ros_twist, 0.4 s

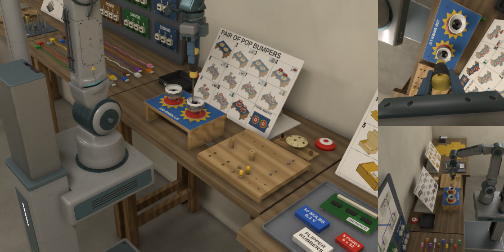R 398 -48 270, 1 -4 -100, 90 44 -1, 31. Base. Camera -474 -1009 821, 56 63 -53, 75 -66 1

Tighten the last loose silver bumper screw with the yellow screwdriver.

twist: {linear: {x: -0.002, y: 0.001, z: -0.015}, angular: {x: 0.00, y: -0.02, z: 0.57}}
gripper: {position: 0.021}
cmd_vel: {linear: {x: 0.000, y: 0.000}, angular: {z: 0.000}}
